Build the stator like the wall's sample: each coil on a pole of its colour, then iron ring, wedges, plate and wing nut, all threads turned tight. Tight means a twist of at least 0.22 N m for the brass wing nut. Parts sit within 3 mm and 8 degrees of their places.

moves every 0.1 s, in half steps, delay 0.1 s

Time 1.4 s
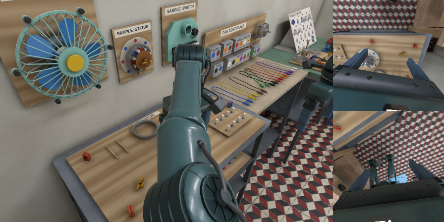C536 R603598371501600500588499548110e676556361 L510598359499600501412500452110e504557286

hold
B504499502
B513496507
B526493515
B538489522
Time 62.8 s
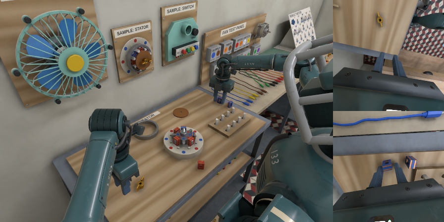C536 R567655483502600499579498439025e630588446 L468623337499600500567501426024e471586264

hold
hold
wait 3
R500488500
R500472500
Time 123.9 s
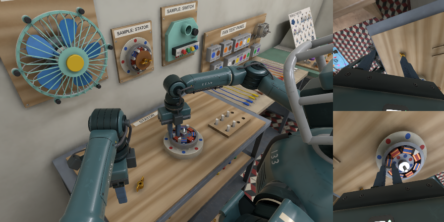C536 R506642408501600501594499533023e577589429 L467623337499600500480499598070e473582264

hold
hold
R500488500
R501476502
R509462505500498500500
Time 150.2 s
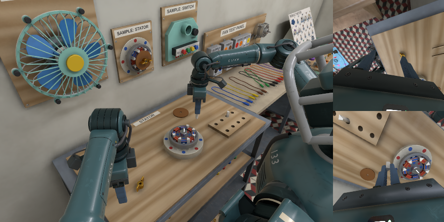C536 R523630428502600500507499400010e599573436 L467623337499600500480499598070e473582264

R428486468501450502500
R446492477501464502500
R463500483500474503500
R481508492498486501500
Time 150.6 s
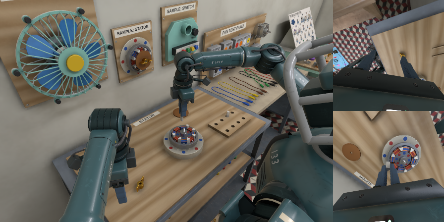C536 R513629423502600500531500405010e587575430 L467623337499600500480499598070e473582264

R493514498500496500500
hold
hold
hold
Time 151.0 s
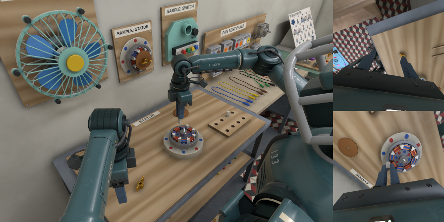C536 R512630423502600500533500405010e586576430 L467623337499600500480499598070e473582264

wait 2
R499506493
R498512488
R498516491
R500514497
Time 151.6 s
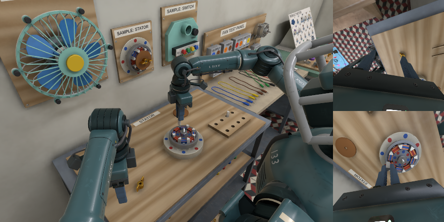C536 R512633421502600500533500405010e585577430 L467623337499600500480499598070e473582264

R500512497
R502510496
R502512496
R502516499
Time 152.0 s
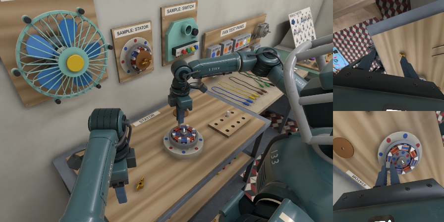C536 R512635420502600501533500405010e585578431 L467623337499600500480499598070e473582264

R500522500
R500526500
R500524500
R500520500
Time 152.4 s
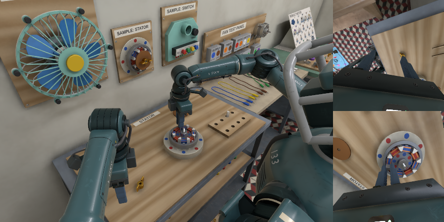C536 R512640420502600500533500405010e585580432 L467623337499600500480499598070e473582264

R502512499
hold
hold
R500502500500500500513
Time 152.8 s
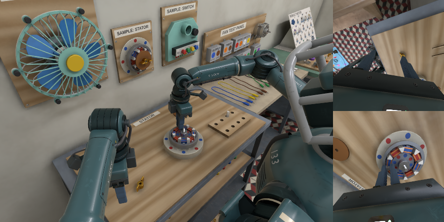C536 R512642420501600501533500405012e585581432 L467623337499600500480499598070e473582264

hold
hold
hold
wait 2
R500490500
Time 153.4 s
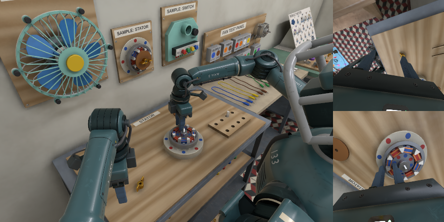C536 R512642420501600501533500405023e585581432 L467623337499600500480499598070e473582264

R504480502
R515480509500508500500
R531488519500518500500
R554494531500532500500
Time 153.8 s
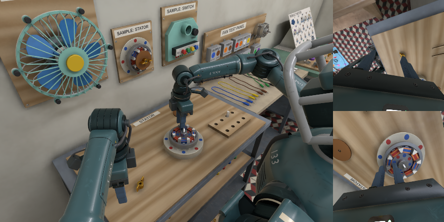C536 R515638422501600501528500404023e589579433 L467623337499600500480499598070e473582264

R575498542500544500500
R590498551500554500500e592484531
R599498556500558500500e600482525
R602498556500560500500
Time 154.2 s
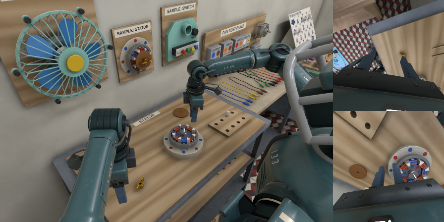C536 R532638431501600501493501400023e609575440 L467623338499600500480499598070e473582264

R602498556499560498500
R603498558500560497500
R599500556500558497500
R587506548500552500500
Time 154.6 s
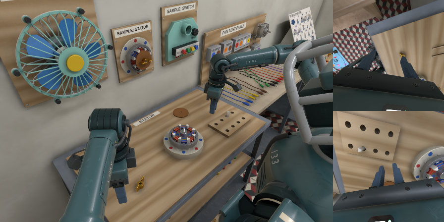C536 R555638444501600500449501414023e631577442 L467623337499600500480499598070e473582264

R574518540500544500500
R550536529502530499500e543518499
R529550517500516497500e521514501
R512546506499506498500
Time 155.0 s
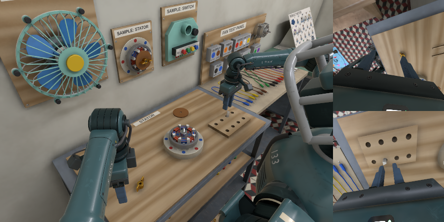C536 R569645452501600500426501433023e642581442 L467623337499600500480499598070e473582264

R504532502500502500500
R500516500
hold
hold
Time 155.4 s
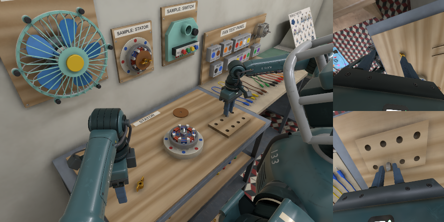C536 R570649452501600500425501433023e642583443 L467623337499600500480499598070e473582264

hold
hold
R500500500500500500477
hold
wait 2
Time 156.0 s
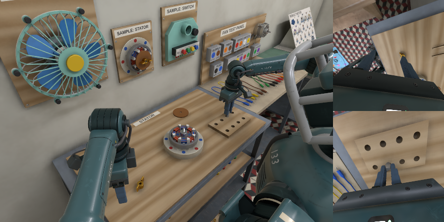C536 R570649452501600500425501433011e642583443 L467623337499600500480499598070e473582264

hold
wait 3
R500488500
R498474501
R496452498500496500500
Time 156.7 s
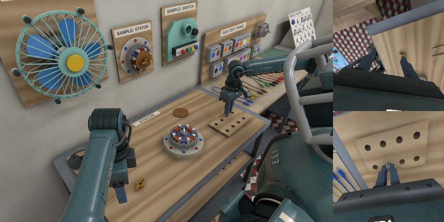C536 R570647452501600500425501433010e643582443 L467623337499600500480499598070e473582264

R489434493500490500500
R472426484500478500500
R453430474499462498500
R430452461500442497500e432466496
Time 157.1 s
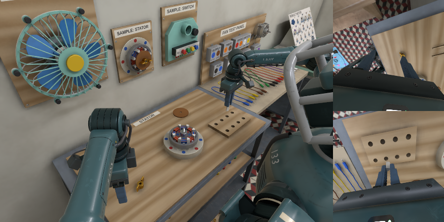C536 R565633449501600500435501424010e637576441 L467623337499600500480499598070e473582264

R414472451500424500500e417472496
R405488446498416501500
R401500444498414501500
R399504443500414500500
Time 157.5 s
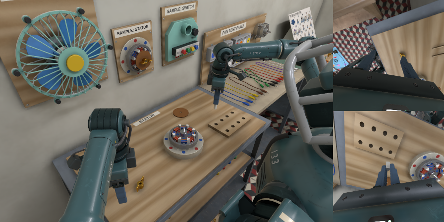C536 R543628437502600500496500400010e617573440 L467623337499600500480499598070e473582264

R401504444500412500500
R401502444498412501500e401508472
R402502446498414501500
R408502446500418503500
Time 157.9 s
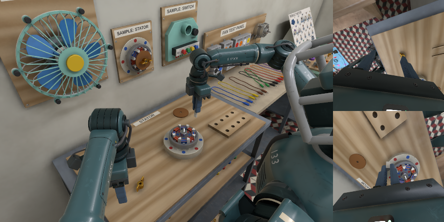C536 R524628426502600500552499414010e594575434 L467623338499600500480499598070e473582264

R417504451500424503500
R435506465498442501500
R456512477500460500500
R477518488501478502500
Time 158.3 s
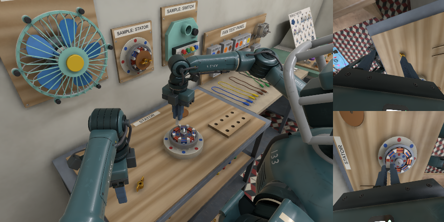C536 R507629417502600500587498450010e579579427 L467623337499600500480499598070e473582264

R492520496
R499514498498498501500
R500506500
R500500500500500500500
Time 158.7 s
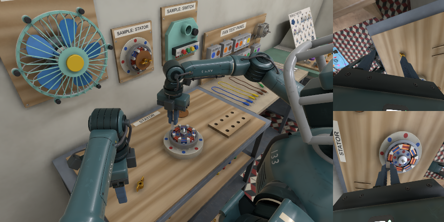C536 R505633416501600500590499457010e578581427 L467623338499600500480499598070e473582264

hold
hold
R501504502
R503510500
R504510499
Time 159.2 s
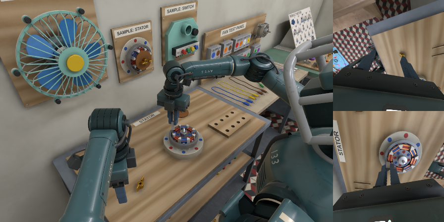C536 R505634416501600500590499457010e578581427 L467623337499600500480499598070e473582264

R506508498
R505512496
R502516499
R501522502
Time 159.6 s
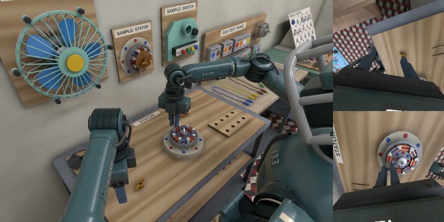C536 R506636415501600500590499457010e579582428 L467623337499600500480499598070e473582264

R500526500
R500526500
R500520500
R500510500
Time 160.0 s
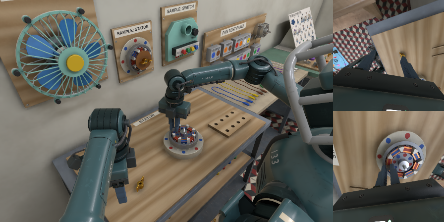C536 R506642415501600500590499457010e579584429 L467623337499600500480499598070e473582264

hold
hold
R500502500500500500513
hold
hold
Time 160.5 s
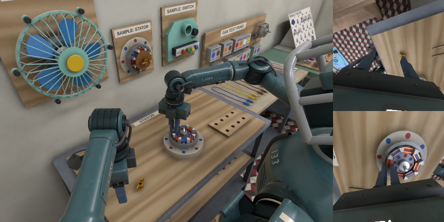C536 R506642415501600500590499457017e579585429 L467623337499600500480499598070e473582264

hold
hold
hold
hold
R500494500
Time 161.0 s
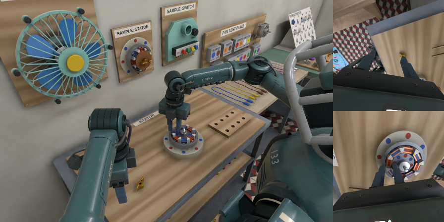C536 R506642415501600500590499457023e579585429 L467623337499600500480499598070e473582264

R500486500
R500484500
R500486500
R500490500
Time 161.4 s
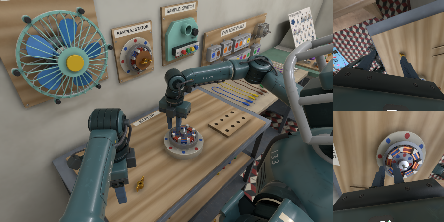C536 R506640415501600500590499456023e579583429 L467623337499600500480499598070e473582264

hold
hold
hold
R500488500502500499540
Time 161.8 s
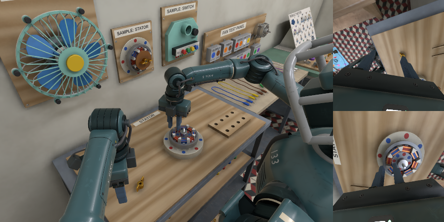C536 R506638415501600501590499456023e579583429 L467623337499600500480499598070e473582264

R501476504502500499540
R503462516500500500540
R506456536498498501540
R510468564500496500540
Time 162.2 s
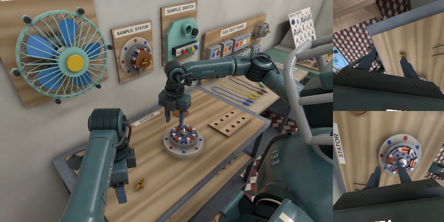C536 R507630421501600501591499458058e580580428 L467623337499600500480499598070e473582264

R516484587500494500536
R521496602500492500500e521504516
R523500610500492500500
R522506613500492500500
